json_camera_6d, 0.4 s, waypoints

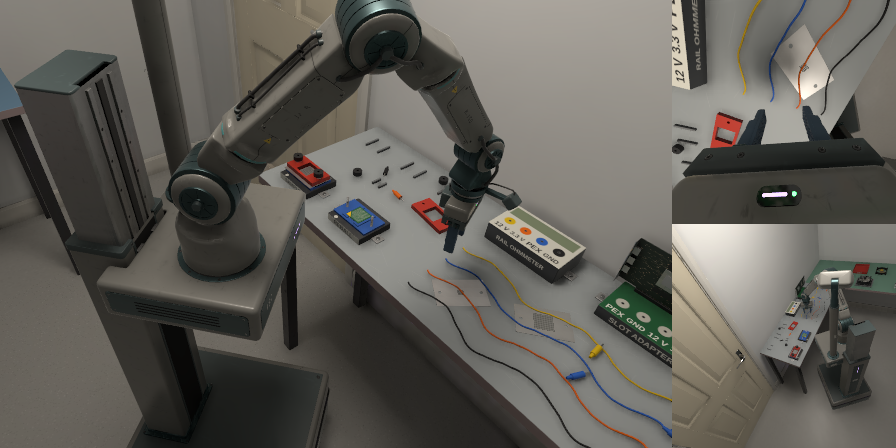R 250 30 1058, -4 74 67, -51 56 -65, 52. Base. Camera 1617, 4 -75 -66
{"arm": {"position": [0.250, 0.030, 1.058], "rotation": [0.860, 0.365, -0.357, -0.509, 0.561, -0.653], "gripper": 0.052}, "base": [0.000, 0.000, 0.000]}

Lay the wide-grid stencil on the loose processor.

{"arm": {"position": [0.365, 0.095, 0.992], "rotation": [0.950, 0.234, -0.208, -0.311, 0.625, -0.716], "gripper": 0.052}, "base": [0.000, 0.000, 0.000]}
